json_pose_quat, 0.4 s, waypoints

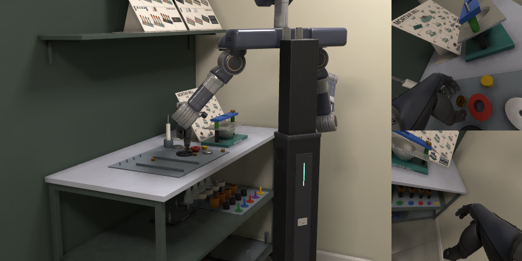R 354 -398 152, 0 0 -100, 100 0 0, 84, tips 15 -3 124, 23 96 125, 7 96 125, -10 40 66, -22 39 60. L 484 265 34, 0 0 -100, -94 35 0, 46, tips 15 -16 124, 23 -78 126, 6 -77 126, -10 -41 66, -21 -39 60. Base. Camera -1967 1197 644, 91 -36 -20, -37 -93 -1
{"right": {"position": [0.354, -0.398, 0.152], "rotation": [0.000, 0.708, 0.706, 0.000], "gripper": 0.084, "thumb": [0.015, -0.003, 0.124], "index": [0.023, 0.096, 0.125], "middle": [0.007, 0.096, 0.125], "ring": [-0.010, 0.040, 0.066], "little": [-0.022, 0.039, 0.060]}, "left": {"position": [0.484, 0.265, 0.034], "rotation": [0.000, -0.571, 0.821, -0.002], "gripper": 0.046, "thumb": [0.015, -0.016, 0.124], "index": [0.023, -0.078, 0.126], "middle": [0.006, -0.077, 0.126], "ring": [-0.010, -0.041, 0.066], "little": [-0.021, -0.039, 0.060]}, "base": [0.000, 0.000, 0.000]}

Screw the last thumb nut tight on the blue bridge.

{"right": {"index": [0.023, 0.097, 0.125], "little": [-0.021, 0.039, 0.060]}, "left": {"position": [0.484, 0.265, 0.022], "rotation": [-0.002, -0.571, 0.821, 0.002], "gripper": 0.032, "thumb": [0.015, -0.023, 0.124], "index": [0.023, -0.067, 0.126], "middle": [0.006, -0.068, 0.126], "ring": [-0.010, -0.041, 0.065], "little": [-0.021, -0.039, 0.059]}}
